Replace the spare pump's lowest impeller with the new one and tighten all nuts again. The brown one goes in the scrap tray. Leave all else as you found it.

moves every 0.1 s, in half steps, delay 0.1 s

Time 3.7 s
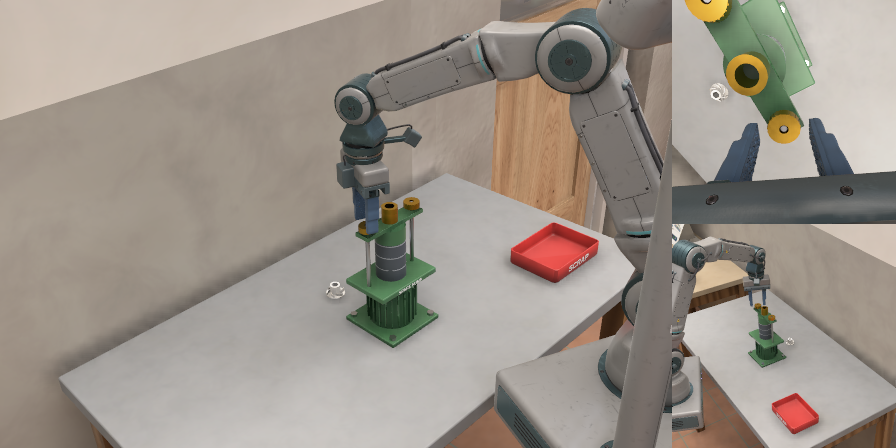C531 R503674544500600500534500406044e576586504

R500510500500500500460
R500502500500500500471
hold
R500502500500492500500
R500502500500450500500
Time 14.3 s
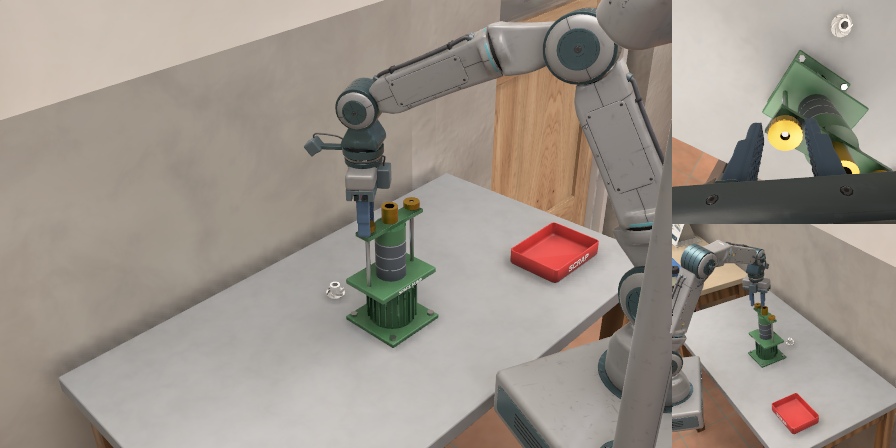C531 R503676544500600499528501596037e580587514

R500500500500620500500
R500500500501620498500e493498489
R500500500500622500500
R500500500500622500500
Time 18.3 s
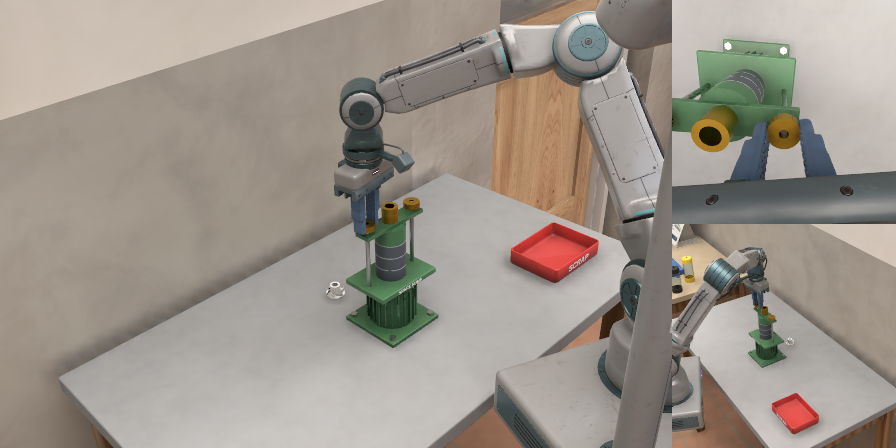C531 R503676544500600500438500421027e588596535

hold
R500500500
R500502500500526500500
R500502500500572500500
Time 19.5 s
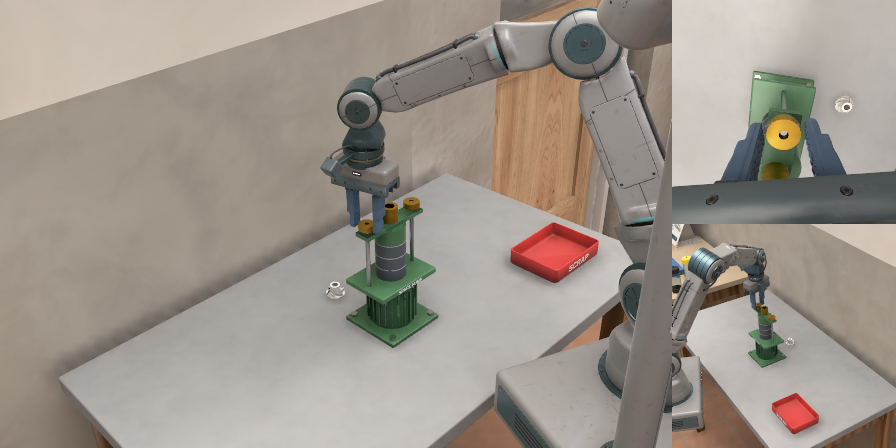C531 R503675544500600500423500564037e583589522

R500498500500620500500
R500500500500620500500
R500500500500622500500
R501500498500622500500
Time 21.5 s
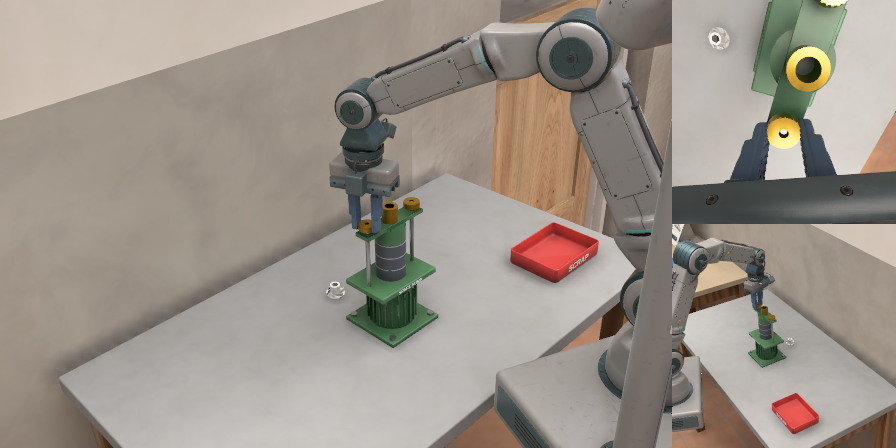C531 R503675544500600500594500465027e576586506

R499498502500378500500
R499498502500376500500
R499498502499378502500
R498498501499378502500
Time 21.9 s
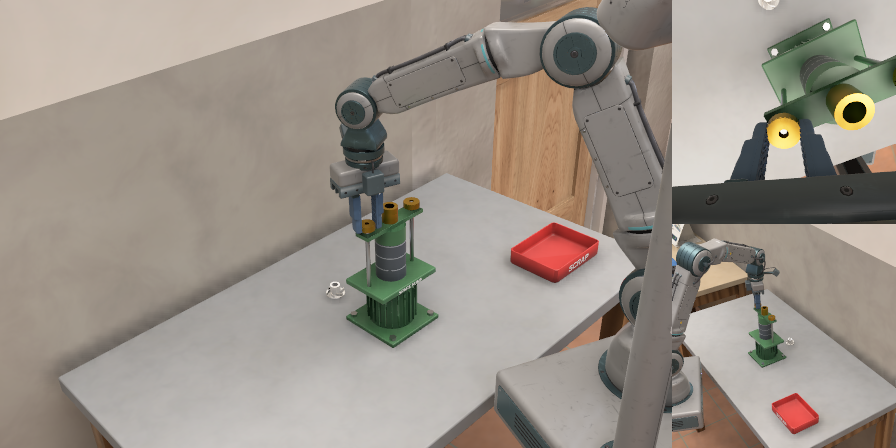C531 R503675544500600500588500548027e578587510

R498498501499378502500
R498498501499376502500
R498498501499376502500
R496498501499378502500
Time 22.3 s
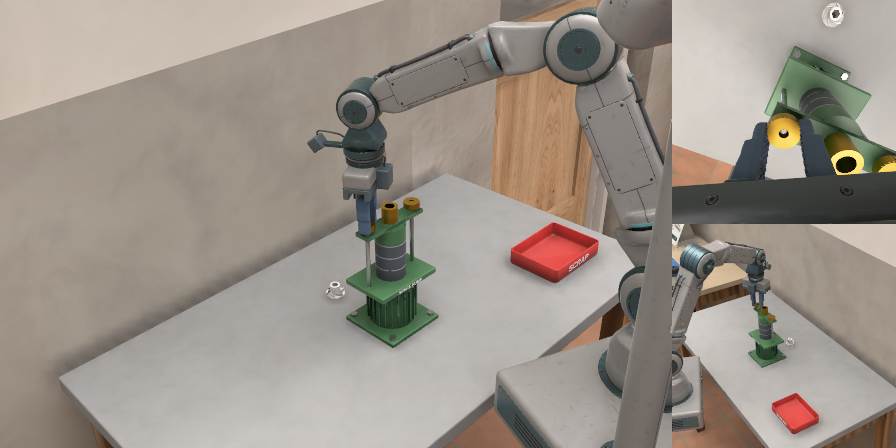C531 R503675544501600500521500598027e580587514

R496498501499378502500
R496498499499378502500e514508531
R496498499499378502500
R496498499499376502500
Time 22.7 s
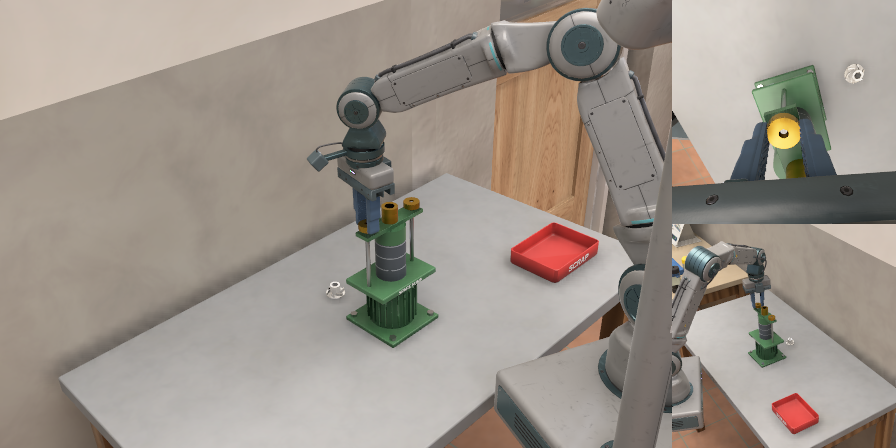C531 R503675544501600500441500580027e582588519

R498498499499376502500
R499498498499378502500
R499498498499378502500
R499496498499378502500
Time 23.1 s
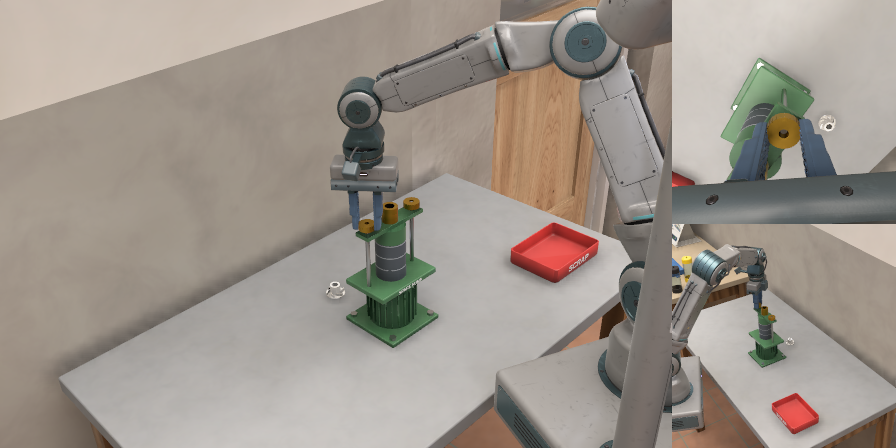C531 R503675544500600500400500507027e585591525

R501494498499378502500
R501492498499380502500
R501492498500404500500
R500498500500450500500
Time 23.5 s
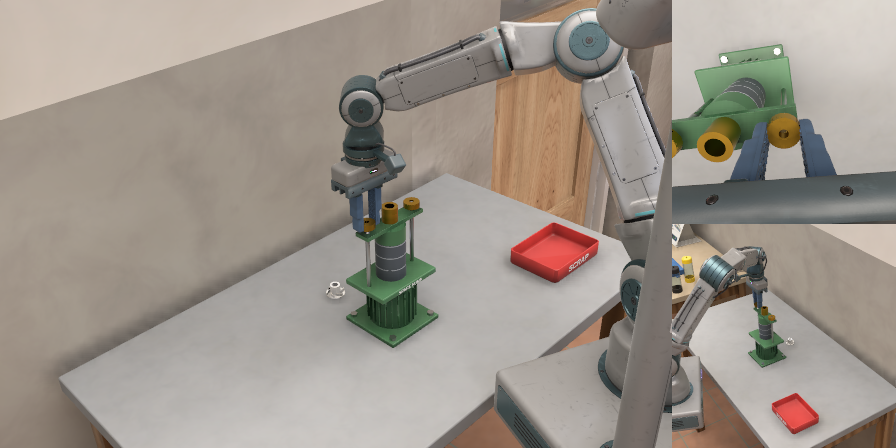C531 R503674544499600500429500430027e587594532

hold
hold
R502472501e504498499
R499450496
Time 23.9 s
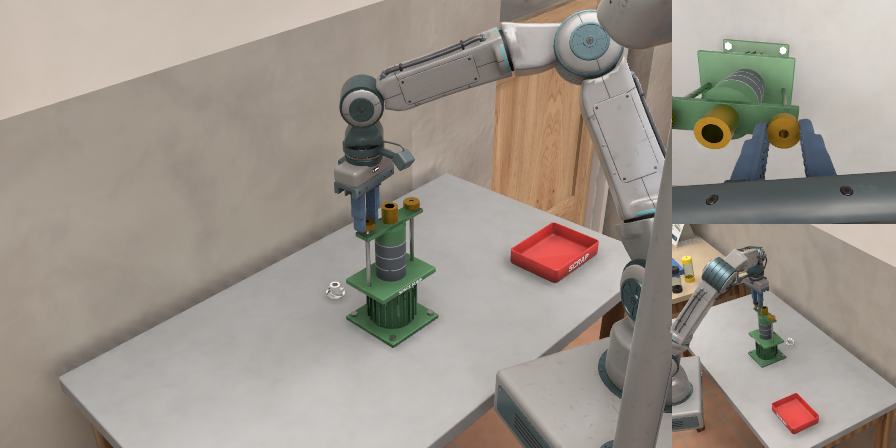C531 R503674544500600500438500421027e588595534

R484456476
R466488452
R452530438
R451560435
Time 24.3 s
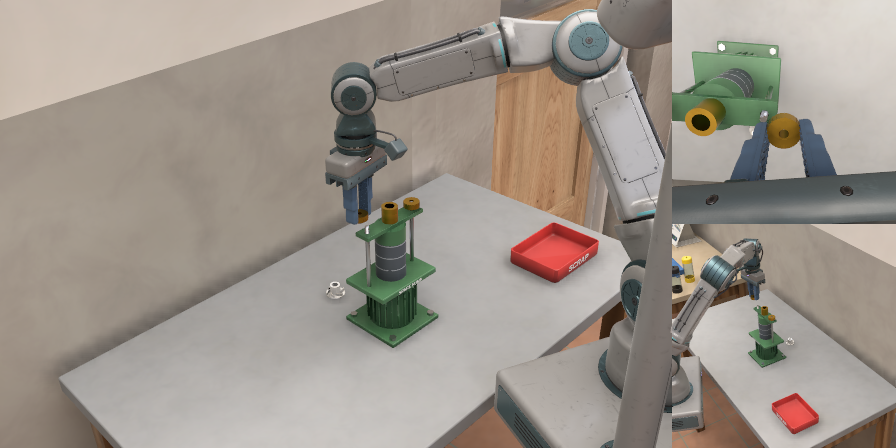C531 R498668538500600500438500422027e586595532

R454578438
R455584441
R458588444
R462592447
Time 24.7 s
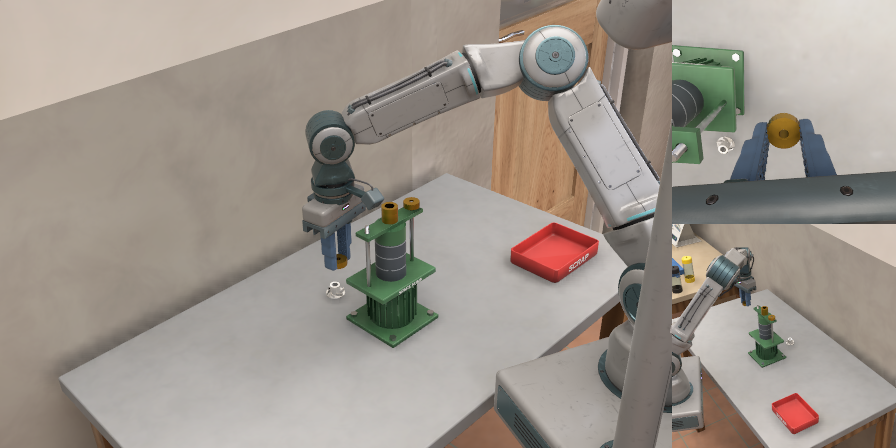C531 R488684525500600500438500422027e574600532

R464594452
R467596457
R471600464
R478604470
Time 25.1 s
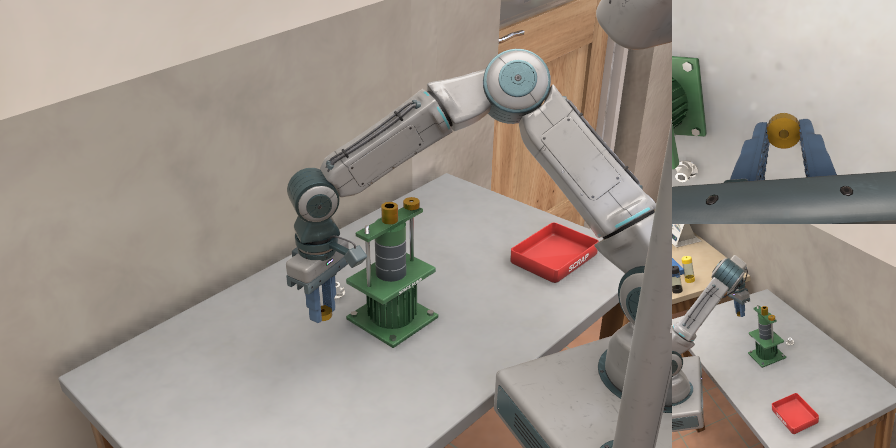C531 R481704516500600500438500421027e561609532

R484602476
R489596482
R493578489
R497560497
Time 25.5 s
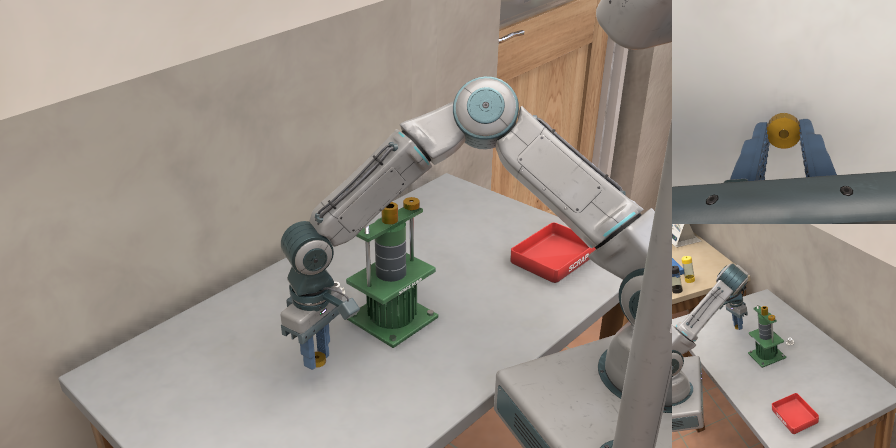C531 R478725511500600500438500421027e550619532

R500540500
R502528501
R500512500
R500504500
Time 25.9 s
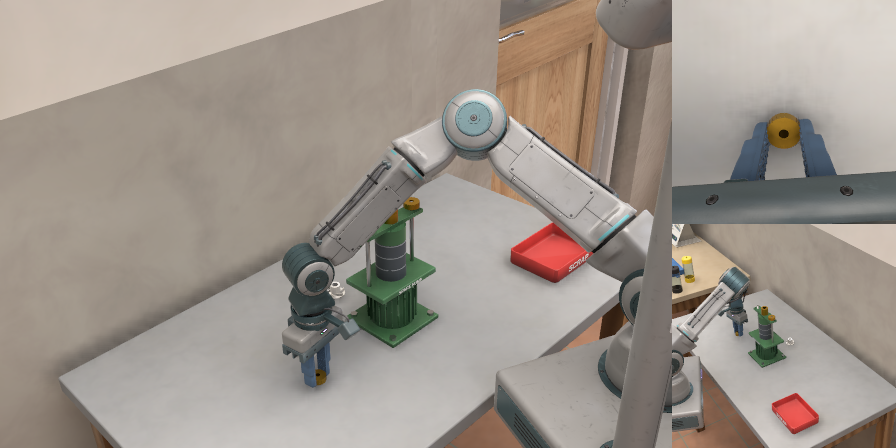C531 R478733511500600500438500421027e547624533

hold
hold
R500502500498500499517
hold
hold
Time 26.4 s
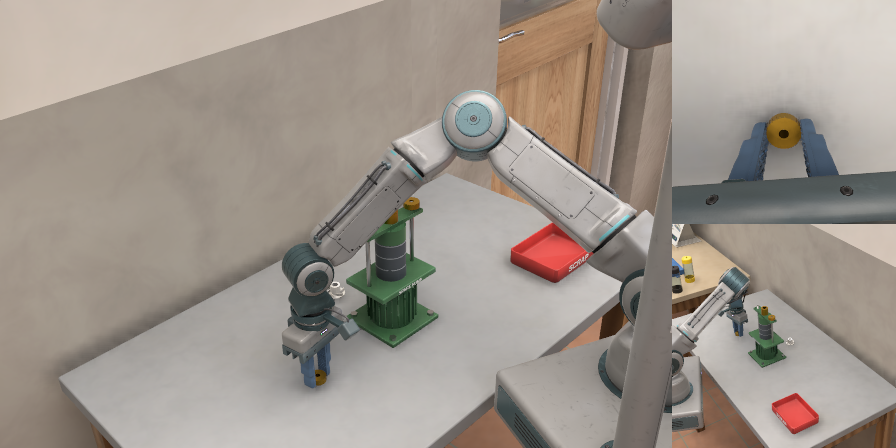C531 R478733511500600500438500421043e546624533

hold
R502486501500506500500
R500464500500516500500
R502442501500542500500
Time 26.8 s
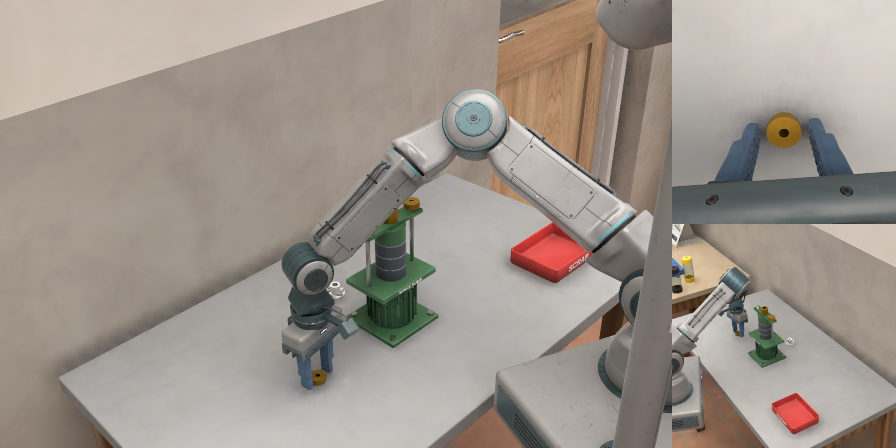C531 R478732511500600500436500423044e547624533

R501430502500574500500e521452477
R505428506500598500500e524446470
R507428506500608500500e525444464
R510428509501610498500
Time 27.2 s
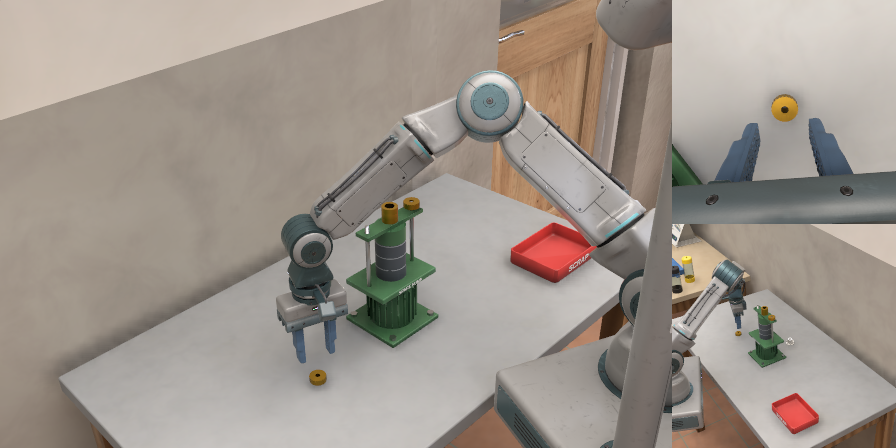C531 R478718512500600500405500468044e551615529

R511430512501612498500
R512430514500612500500
R516432515500610500500
R519432520498610499500
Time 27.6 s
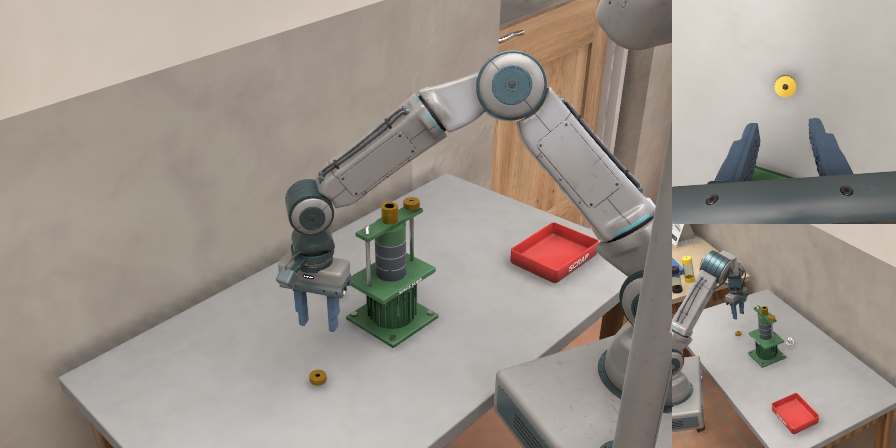C531 R480703514499600500411499545044e557604520

R520434523498610499500
R522436525499610498500
R525438528501610498500
R526442533501610498500
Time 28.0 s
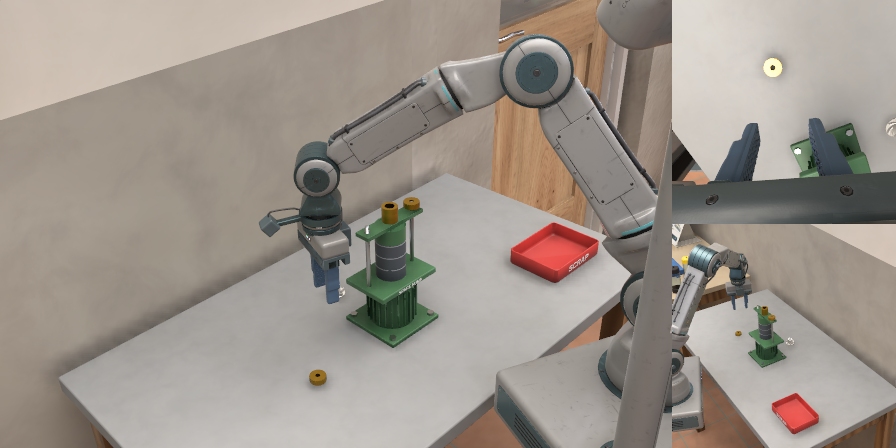C531 R485690519500600500469500595044e564595513

R530444532500610500500
R531446534500610500500
R535448538500610500500
R536452540499610498500
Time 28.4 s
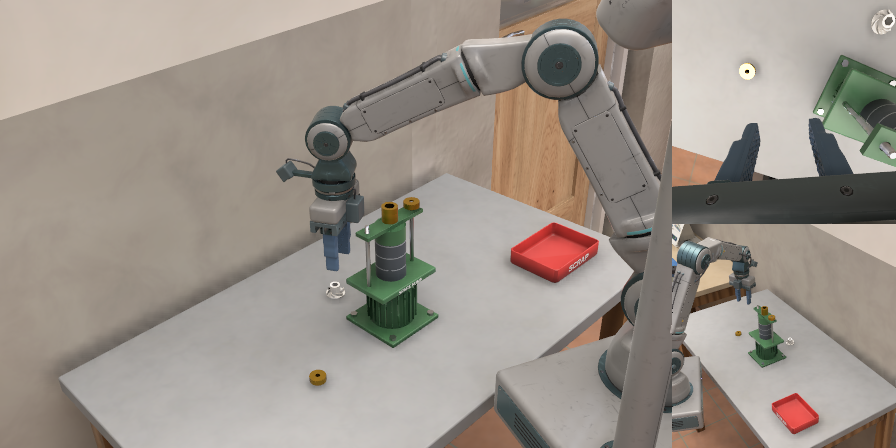C531 R491678526500600500545500589044e570589506

R537454543498610499500
R539458545500610500500
R540460548501610498500
R542464548501610498500
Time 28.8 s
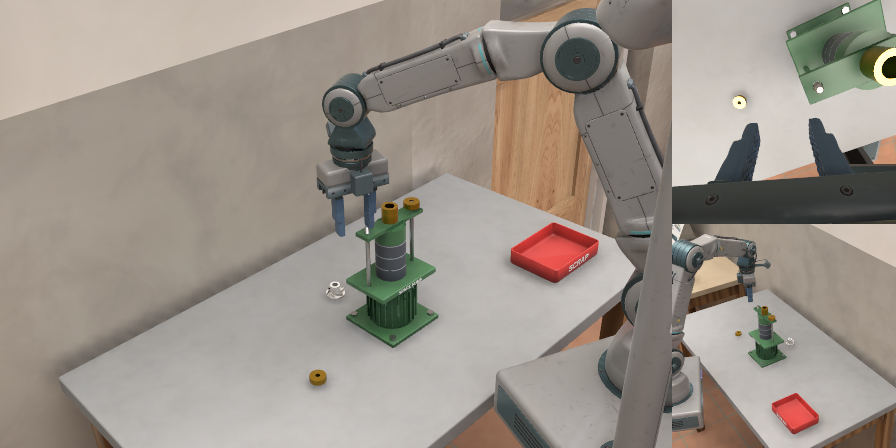C531 R499669535500600500595501531044e576585503

R541468550500610500500
R543472551500610500500
R545476553500610500500
R547484554501610498500
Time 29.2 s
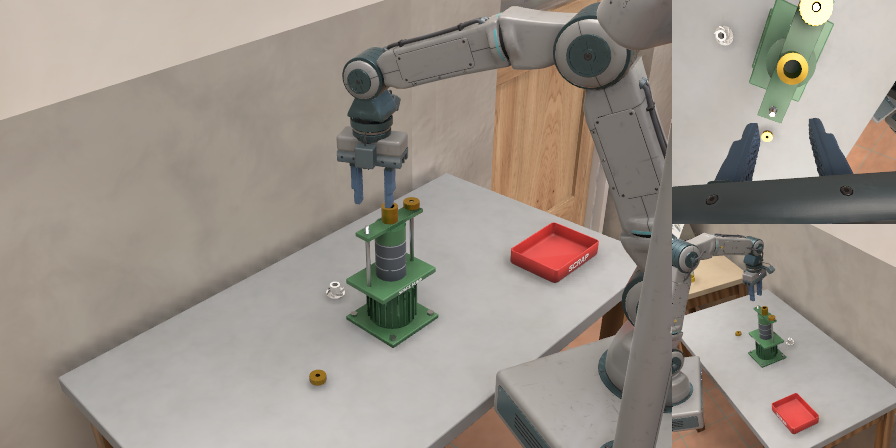C531 R508662545500600500589500455044e581583501

R547488554501612498500
R547496554500612500500
R547504554500610500500
R544518549500604500500
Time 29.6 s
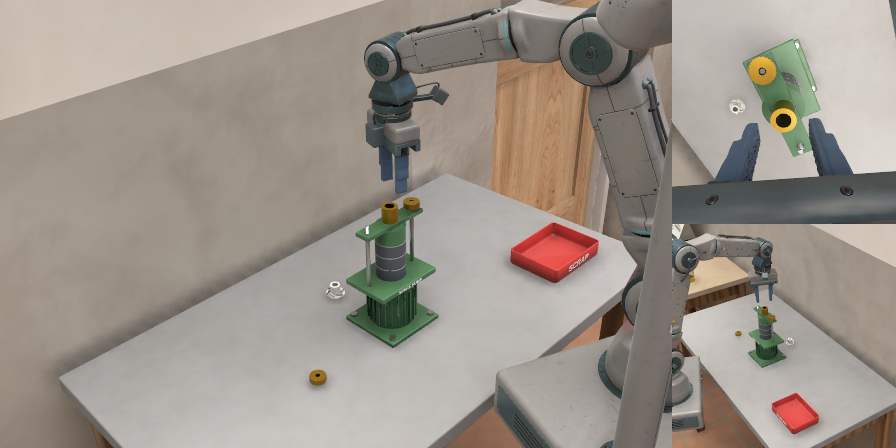C531 R517661556500600500531500405044e583582501

R534530541500596500500
R523536528501580498500
R512532514501562498500
R505522504500538500500
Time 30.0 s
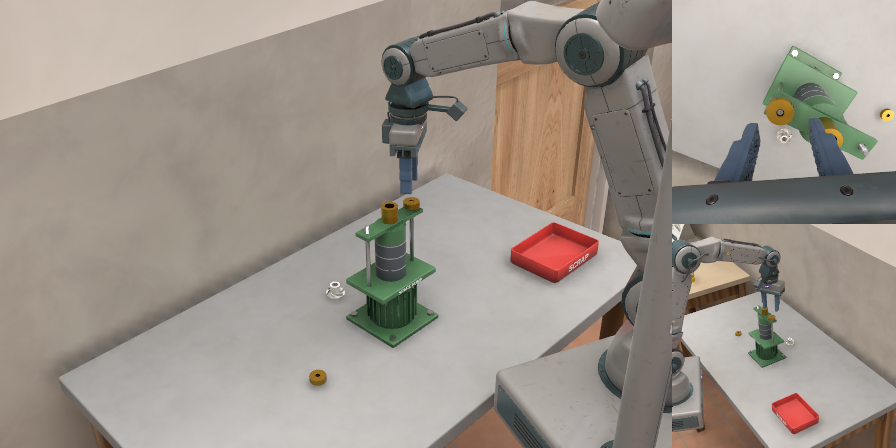C531 R524666563500600500468500405044e582583502

R502510501500516500500
hold
R500500500500500500500
hold
R500506500
